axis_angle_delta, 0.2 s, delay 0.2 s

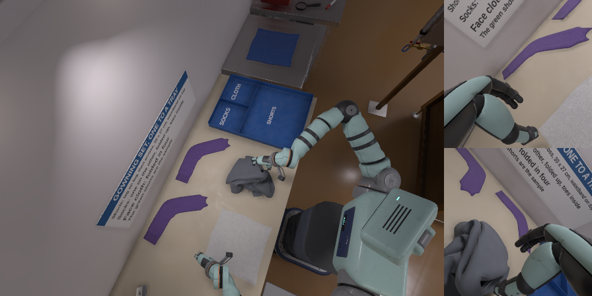R 489 -171 202, 0 0 -100, 100 0 0, 61, tips 13 3 104, 18 77 106, 4 77 105. L 591 311 127, 0 -1 -100, -100 0 0, 42, tips 13 -12 104, 18 -67 106, 4 -66 105. Base. Camera 462 163 1213, 22 -33 -92, -92 -37 -10

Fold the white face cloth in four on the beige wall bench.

right position: 0.0 0.0 0.0; gripper: 6.1; thumb: 0.0 0.0 0.0; index: 0.0 -0.1 -0.1; middle: 0.0 0.0 0.0
left position: 0.3 1.4 -7.5; rotation: 0.48 -0.84 0.27 0.1; gripper: 2.0; thumb: 0.1 -1.2 -0.2; index: 0.0 0.8 -0.1; middle: 0.0 0.5 -0.1
base: 0.0 0.0 0.0
